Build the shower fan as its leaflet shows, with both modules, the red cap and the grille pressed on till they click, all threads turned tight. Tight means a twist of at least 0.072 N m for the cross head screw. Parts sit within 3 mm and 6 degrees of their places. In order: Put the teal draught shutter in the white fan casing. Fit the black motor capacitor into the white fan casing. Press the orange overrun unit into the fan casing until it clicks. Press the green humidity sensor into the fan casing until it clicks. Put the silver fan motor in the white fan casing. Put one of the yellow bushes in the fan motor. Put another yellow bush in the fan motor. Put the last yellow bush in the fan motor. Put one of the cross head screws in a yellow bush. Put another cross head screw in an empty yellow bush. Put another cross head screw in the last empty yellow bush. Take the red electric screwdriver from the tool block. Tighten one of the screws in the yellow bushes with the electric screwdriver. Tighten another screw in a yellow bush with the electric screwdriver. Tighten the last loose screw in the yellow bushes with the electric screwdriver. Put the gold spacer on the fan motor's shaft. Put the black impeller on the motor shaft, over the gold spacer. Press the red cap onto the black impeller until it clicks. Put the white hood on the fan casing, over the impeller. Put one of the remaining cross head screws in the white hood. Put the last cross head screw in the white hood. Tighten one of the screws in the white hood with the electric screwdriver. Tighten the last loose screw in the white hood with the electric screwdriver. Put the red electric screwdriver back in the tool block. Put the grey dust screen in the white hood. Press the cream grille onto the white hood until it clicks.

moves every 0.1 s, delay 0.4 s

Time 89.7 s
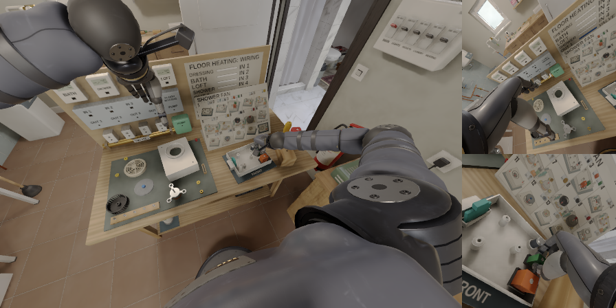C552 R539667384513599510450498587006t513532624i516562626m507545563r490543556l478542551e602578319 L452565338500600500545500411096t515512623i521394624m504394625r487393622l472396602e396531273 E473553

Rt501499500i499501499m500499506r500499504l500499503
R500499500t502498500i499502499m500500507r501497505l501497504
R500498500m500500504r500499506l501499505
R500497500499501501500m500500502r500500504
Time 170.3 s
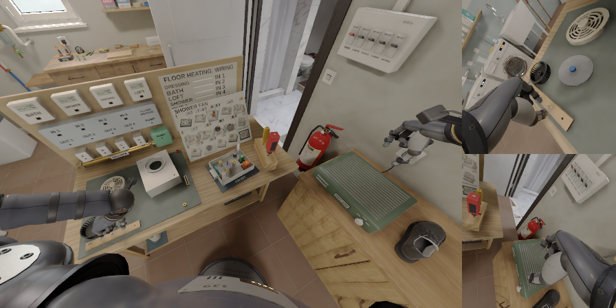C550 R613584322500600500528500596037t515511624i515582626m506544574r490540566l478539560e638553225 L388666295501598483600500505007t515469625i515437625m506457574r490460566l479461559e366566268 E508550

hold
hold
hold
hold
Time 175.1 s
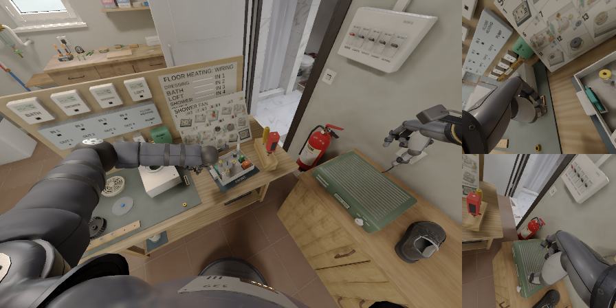C550 R613584322500600500528500596037t515511624i515582626m506544574r490540566l478539560e638553225 L461655355486598488566500425000t515463625i516442625m506456571r490459563l479461557e412580316 E508550

L526496522501510500500
L518497515501507500500
L509499508
L502500502500501499500
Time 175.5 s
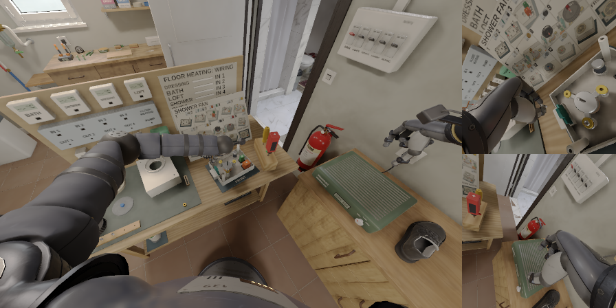C550 R613584322500600500528500596037t515511624i515582626m506544574r490540566l478539560e638553225 L477653369484598491549500413000t515463625i516442625m506456571r490459563l479461557e427578321 E508550

hold
hold
hold
hold
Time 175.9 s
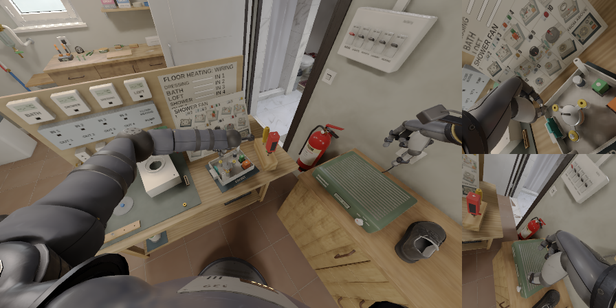C550 R613584322500600500528500596037t515511624i515582626m506544574r490540566l478539560e638553225 L486651377483598493539500408000t515463625i516442625m506456571r490459563l479461557e434578323 E508550

hold
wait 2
L501506499503500502500
L503513498505500504500
L503517498
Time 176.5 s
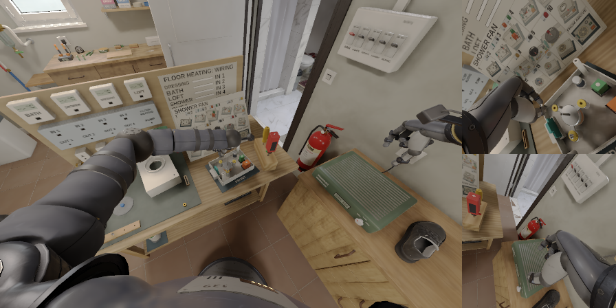C550 R613584322500600500528500596037t515511624i515582626m506544574r490540566l478539560e638553225 L486651377484598493539500408000t515463625i516442625m506456571r490459563l479461557e434578323 E508550

L501516500501500501500
L500513500
L499510499
L499508500
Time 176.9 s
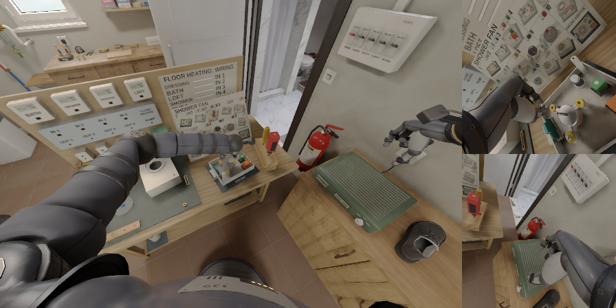C550 R613584322500600500528500596037t515511624i515582626m506544574r490540566l478539560e638553225 L487655376480598497539505408000t515463625i516442625m506456571r490459563l479461557e436580323 E508550

L500508500
L500505500
hold
hold
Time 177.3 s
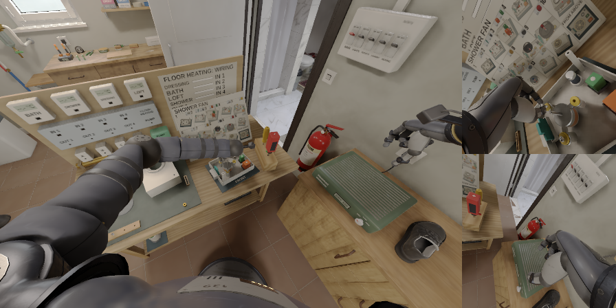C550 R613584322500600500528500596037t515511624i515582626m506544574r490540566l478539560e638553225 L486661376480598497539505408000t515463625i516442625m506456571r490459563l479461557e438583322 E508550

hold
Lt500499500i500501500
Lt500499500i500501500
Lt500502500i500499500
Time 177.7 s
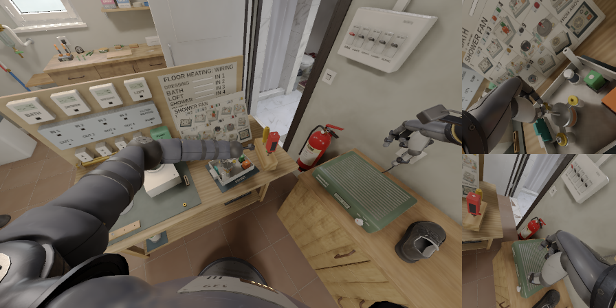C550 R613584322500600500528500596037t515511624i515582626m506544574r490540566l478539560e638553225 L486662376480598497539505408000t515463625i516442625m506456571r490459563l479461557e439584321 E508550

Lt500503500i500497500
Lt500504500i499496500
Lt500504500m500500501r500500501
Lm500500502r500500502l500500502
Li500499500m500500502
Lm500500502
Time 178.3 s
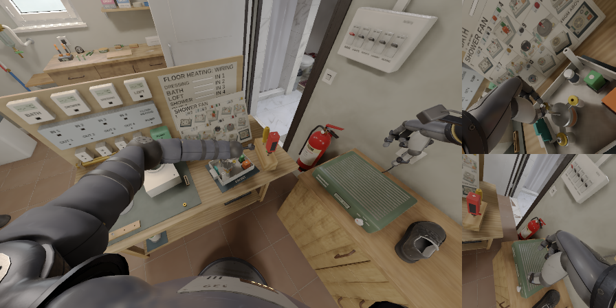C550 R613584322500600500528500596037t515511624i515582626m506544574r490540566l478539560e638553225 L486662376480598497539505408002t515465625i516440626m506456571r490459563l479461557e438584321 E508550

Lr500501501l501500501
Lm500500501
hold
Lr500500501
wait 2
L498490498e496491503
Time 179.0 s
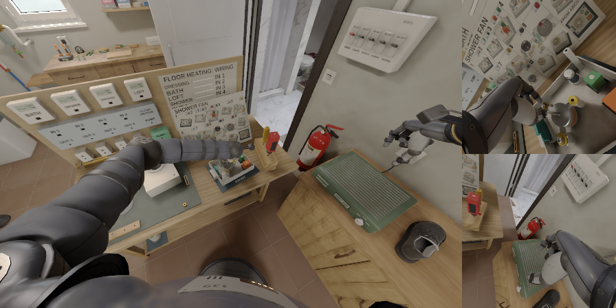C550 R613584322500600500528500596037t515511624i515582626m506544574r490540566l478539560e638553225 L486662376480598497539505408007t515469625i515437626m507457574r490460566l479461559e439584321 E508550

L495480495t500501500
L487481490500497500500
L478489482500493500500
L468496475499491500500
L461501470499490499500
L458503467499489499500e462500489
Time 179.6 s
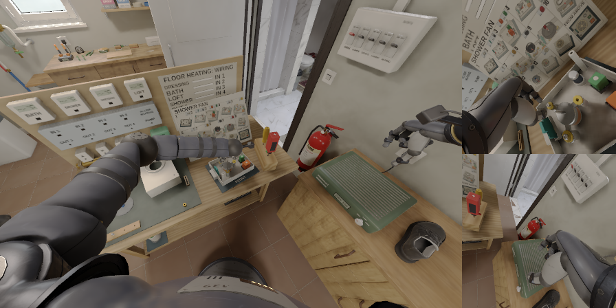C550 R613584322500600500528500596037t515511624i515582626m506544574r490540566l478539560e638553225 L485657375480598498539506408007t515469625i515437626m507456574r490460566l479461559e436581322 E508550

L458503467500489500500e463498488
L458503467499489500500e464500485
L458504466499489500500e465500483
L458503467499490500500
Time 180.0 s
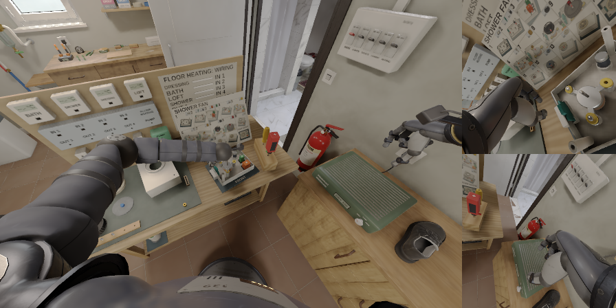C550 R613584322500600500528500596037t515511624i515582626m506544574r490540566l478539560e638553225 L471656363482598495551505414008t515469625i515437626m507456574r490460566l479461559e423581320 E508550

L459503467499490500500
L459503467499489499500
L459503467500489499500
L458503467500489500500e469492475
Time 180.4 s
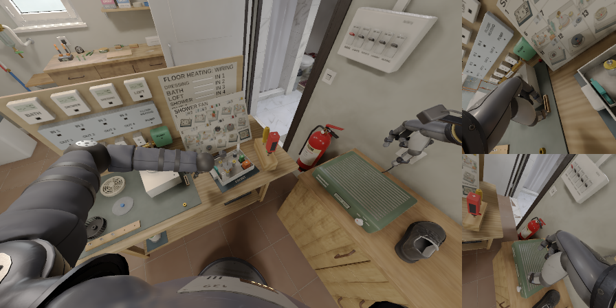C550 R613584322500600500528500596037t515511624i515582626m506544574r490540566l478539560e638553225 L452657349483598492564504424008t515469625i515437626m507456574r490460566l479461559e407580313 E508550

L458503467499489500500
L459503467499490500500
L459503467499490500500
L458503467499489499500
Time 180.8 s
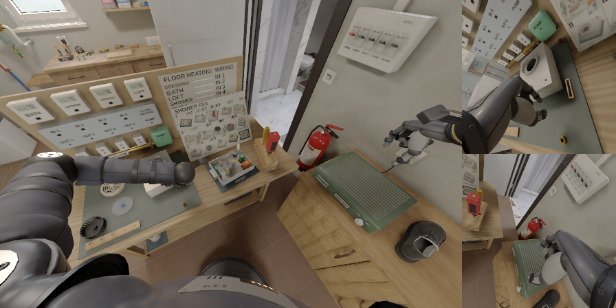C550 R613584322500600500528500596037t515511624i515582626m506544574r490540566l478539560e638553225 L435658335486598489576503435008t515469625i515437626m507456574r490460566l479461559e392580303 E508550

L458503467500489499500
L459503467500490500500
L459503467499490500500
L459502467499489499500
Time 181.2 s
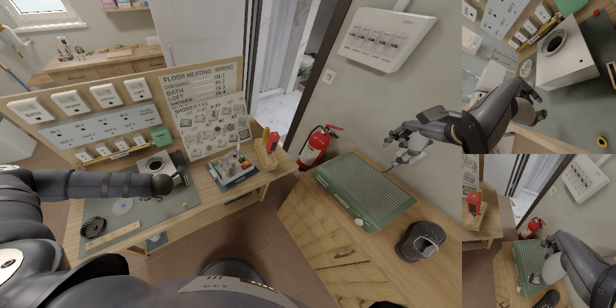C550 R613584322500600500528500596037t515511624i515582626m506544574r490540566l478539560e638553225 L417660320489598486585502448008t515469625i515437626m507456574r490460566l479461559e379575290 E508550

L459502468500489499500
L461503469500490500500
L464503471499491500500
L472501478499493500500
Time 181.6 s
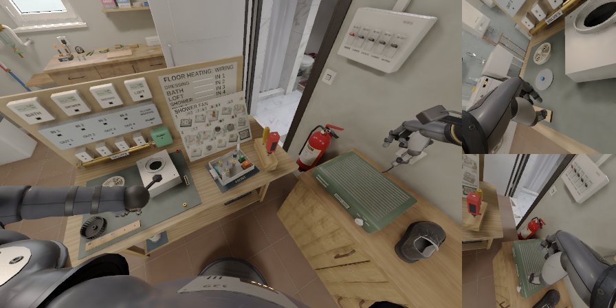C550 R613584322500600500528500596037t515511624i515582626m506544574r490540566l478539560e638553225 L399661306492598484592501462008t515469625i515437626m507456574r490460566l479461559e369569275 E508550

L481501485500495500500
L490501492
L496500497500499500500
hold
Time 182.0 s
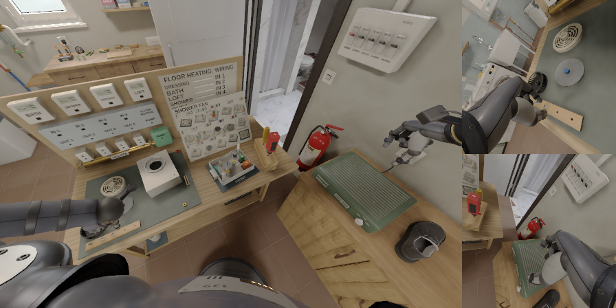C550 R613584322500600500528500596037t515511624i515582626m506544574r490540566l478539560e638553225 L383662293495598483597500475008t515469625i515437626m507456574r490460566l479461559e364560262 E508550

hold
hold
hold
hold
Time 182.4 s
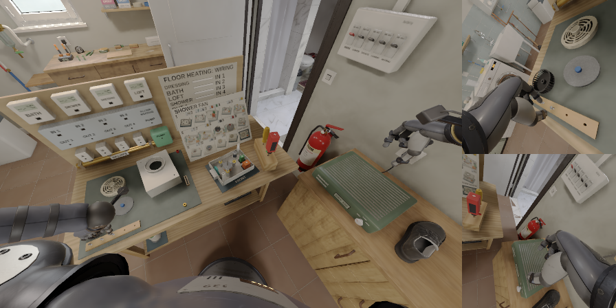C550 R613584322500600500528500596037t515511624i515582626m506544574r490540566l478539560e638553225 L379662290496598483598500479008t515469625i515437626m507456574r490460566l479461559e363557258 E508550

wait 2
L501508500
L501516500
L501518500
L500516500
L500513500
L500510500
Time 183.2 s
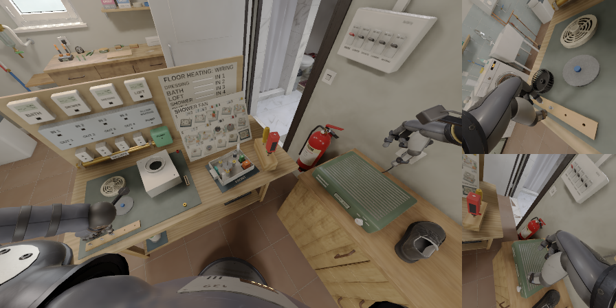C550 R613584322500600500528500596037t515511624i515582626m506544574r490540566l478539560e638553225 L379665290496598483598500479008t515469625i515437626m507456574r490460566l479461559e363557259 E508550

hold
hold
hold
hold
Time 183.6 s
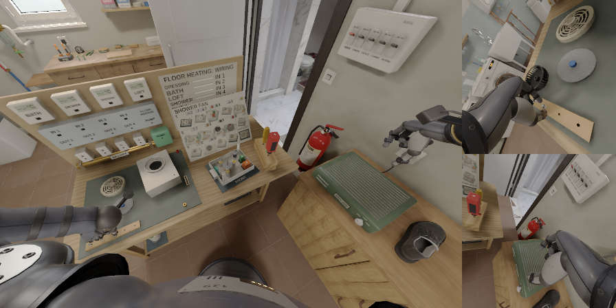C550 R613584322500600500528500596037t515511624i515582626m506544574r490540566l478539560e638553225 L379671290496598483598500479008t515469625i515437626m507456574r490460566l479461559e364562263 E508550

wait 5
L500500499
Lt500495500i500505500
Lt500494500i501506500
Lt500494500i501506500
Lt500494500i501506500
Lt500498499i500503499
Lt500497498i500504498m500500499r500500498l500500499
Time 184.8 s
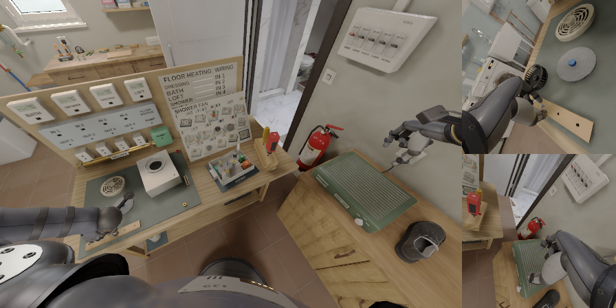C550 R613584322500600500528500596037t515511624i515582626m506544574r490540566l478539560e638553225 L379672290496598483598500479006t515469625i515438626m507456574r490460566l479461559e364563264 E508550

Lm500500498l500500498
Lm500500497r500500497
hold
hold
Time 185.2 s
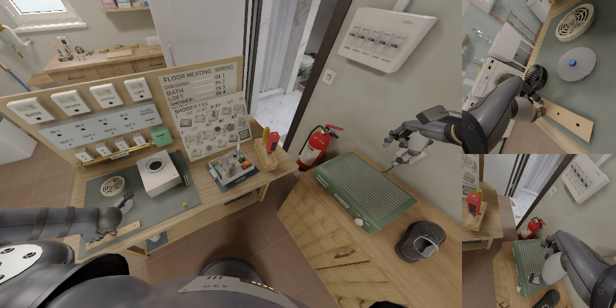C550 R613584322500600500528500596037t515511624i515582626m506544574r490540566l478539560e638553225 L379672290496598483598500479000t515464625i516443626m507456574r490460566l479461559e364563264 E508550

L500498500
L500496500
L500493500
L501489500
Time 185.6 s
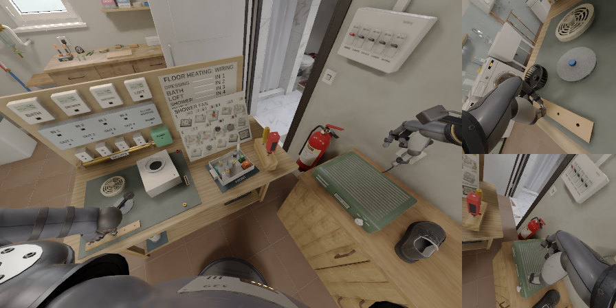C550 R613584322500600500528500596037t515511624i515582626m506544574r490540566l478539560e638553225 L379672290496598483598500479000t515464624i516444625m507456571r490460563l479461557e364563264 E508550

L504486503
L509486507500501500500
L520489514500507500500
L531493521500513500500
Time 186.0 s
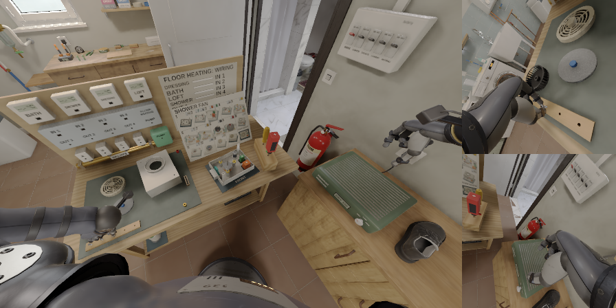C550 R613584322500600500528500596037t515511624i515582626m506544574r490540566l478539560e638553225 L379670290496598483598500479000t515464624i516444625m507456571r490460563l479461557e364562263 E508550

L538495527500516500500e508515524
L541494529500517500500
L543493531500517500500
L543494529500516500500
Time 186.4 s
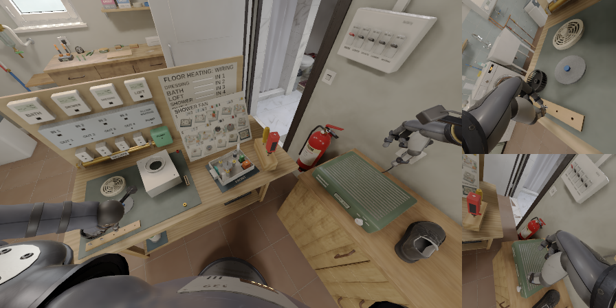C550 R613584322500600500528500596037t515511624i515582626m506544574r490540566l478539560e638553225 L385664294495598483596500472000t515464624i516444625m507456571r490460563l479461557e364561263 E508550

L543494529500516500500
L543493530500516500500e519513532
L543493530500516500500
L543493530500516500500
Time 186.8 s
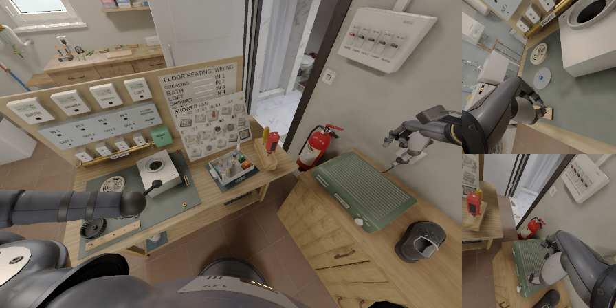C550 R613584322500600500528500596037t515511624i515582626m506544574r490540566l478539560e638553225 L403662307491598485586500449000t515464624i516444625m507456571r490460563l479461557e368567273 E508550

L543494529500516499500
L543494529500517499500t501497499m500500499l500499499
L543493530500517500500e524503528
L543493530500516500500e526501528
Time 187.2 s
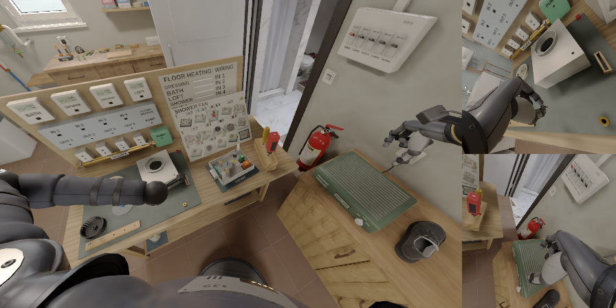C550 R613584322500600500528500596037t515511624i515582626m506544574r490540566l478539560e638553225 L422659320487598487571500430000t515464624i516444625m507456571r490460563l479461557e376574287 E508550

L543493530501516500500e527502525
L543493529501516500500e526500523
L542493529500516499500e528498522
L542493529500516499500
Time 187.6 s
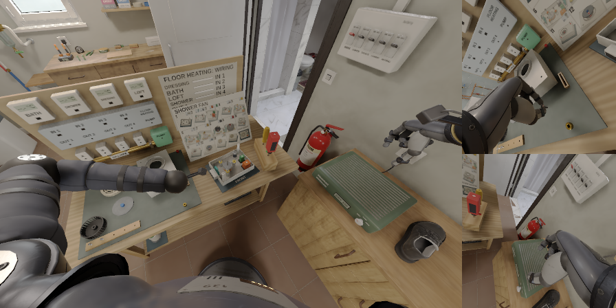C550 R613584322500600500528500596037t515511624i515582626m506544574r490540566l478539560e638553225 L441656333485598490552500414000t515464624i516444625m507456570r490460563l479460556e386577299 E508550

L542493529500517500500
L543493530501517500500
L543493530501516499500e528495516
L541493528500516499500e528494515
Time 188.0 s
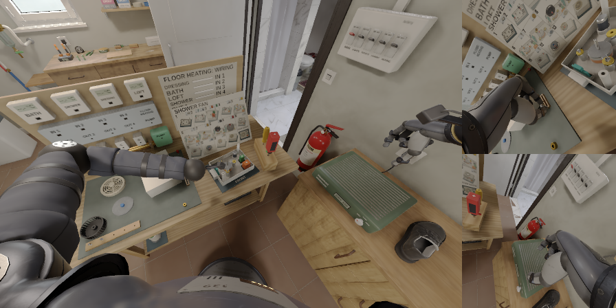C550 R613584322500600500528500596037t515511624i515582626m506544574r490540566l478539560e638553225 L459653346483598494530500405000t515464624i516444625m507456570r490460563l479460556e398577309 E508550

L536494525500517499500e522494511
L531495522500517499500
L531496522501514499500
L534497524501511500500
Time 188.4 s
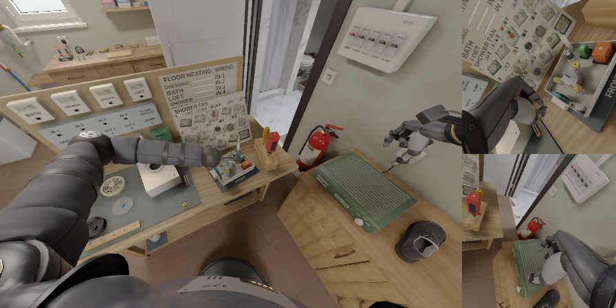C550 R613584322500600500528500596037t515511624i515582626m506544574r490540566l478539560e638553225 L478650359482598499505500400000t515464624i516444625m507456570r490460563l479460556e411576317 E508550

L535498524500511500500
L531501522500511499500
L521507515501507499500e519502503
L510513507e513504501
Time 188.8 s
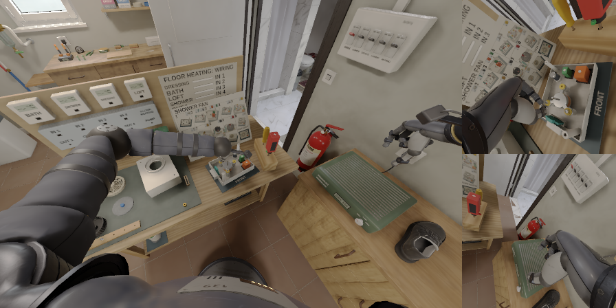C550 R613584322500600500528500596037t515511624i515582626m506544574r490540566l478539560e638553225 L492648369483598503483500402000t515464624i516444625m507456570r490460563l479460556e421574321 E508550

L503510502
L500504500
hold
hold
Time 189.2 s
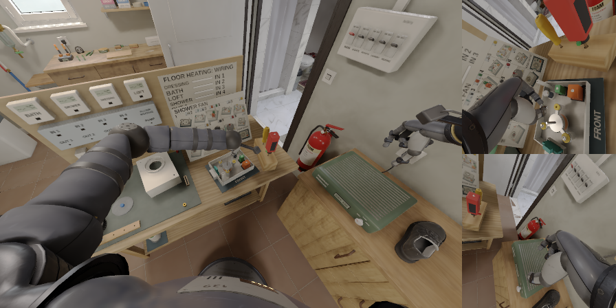C550 R613584321500600500528500596037t515511624i515582626m506544574r490540566l478539560e638553225 L504650377483598505470500404000t515464624i516444625m507456570r490460563l479460556e432574324 E508550

hold
hold
hold
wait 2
L499502499502500499500
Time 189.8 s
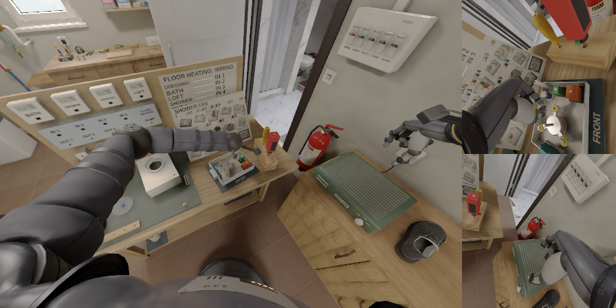C550 R613584322500600500528500596037t515511624i515582626m506544574r490540566l478539560e638553225 L504652377483598505471500404000t515464624i516444625m507456570r490460563l479460556e434575324 E508550

L499506499505501497500
L498511498506501496500
L498514498506500497500
L499513499
L500512499
L501509500
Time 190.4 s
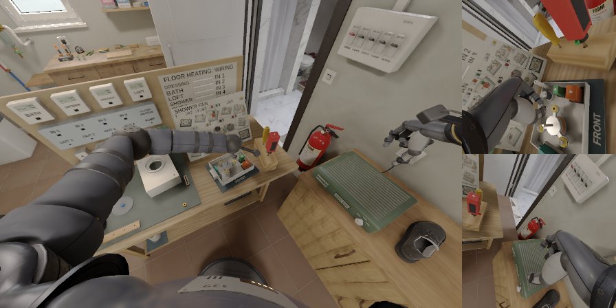C550 R613584322500600500528500596037t515511624i515582626m506544574r490540566l478539560e638553225 L504653377485599509470504405000t515464624i516444625m507456570r490460563l479460556e432577323 E508550

L501508500
L500508500
L499508500
L499505500
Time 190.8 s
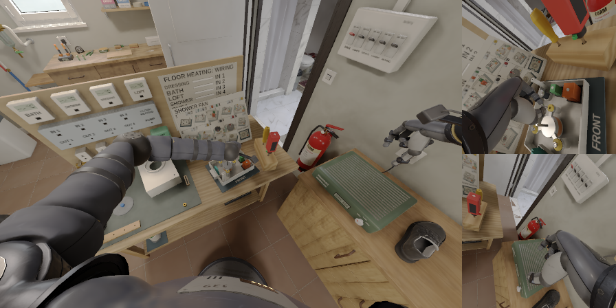C550 R613584322500600500528500596037t515511624i515582626m506544574r490540566l478539560e638553225 L504658377488598514470510405000t515464624i516444625m507456570r490460563l479460556e432581322 E508550

hold
hold
hold
Lt500499500i500502500
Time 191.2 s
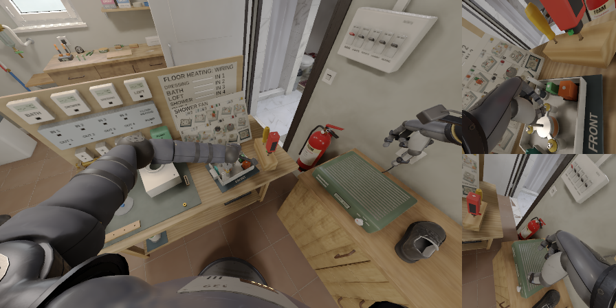C550 R613584322500600500528500596037t515511624i515582626m506544574r490540566l478539560e638553225 L504662377488598514470510405000t515464624i516444625m507456570r490460563l479460556e433583321 E508550

Lt499500500i500501500
Lt500502500i500499500
Lt500503500i499497500
Lt501503500i500496500
Li499496500m500500501l500500501
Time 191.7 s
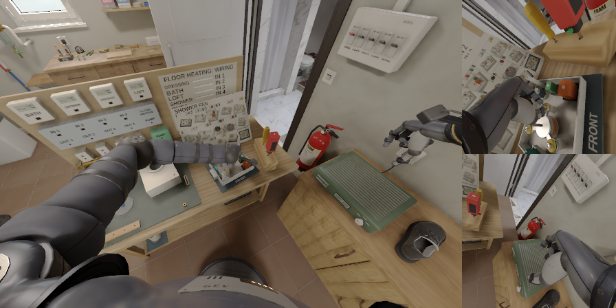C550 R613584322500600500528500596037t515511624i515582626m506544574r490540566l478539560e638553225 L504662377488598514470510405000t515464624i516443626m507456570r490460563l479460556e433584321 E508550

Lm500500502r500500502
Li500498500l500500502
Lm500500502r500500502
Lm500500502
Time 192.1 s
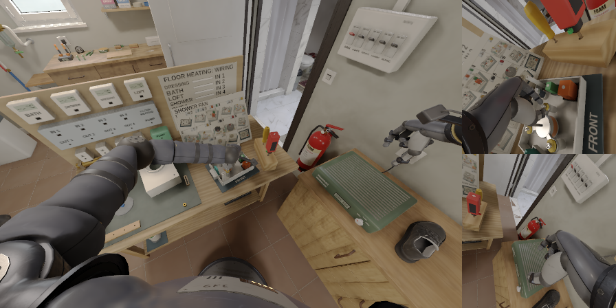C550 R613584322500600500528500596037t515511624i515582626m506544574r490540566l478539560e638553225 L504662377488598514470510405004t515467624i516441626m507456570r490460563l479460556e433584321 E508550

Lr500500501l500501501
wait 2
L499489499
L497477499e491485504
L490465497e481477504
L481460494e473475502
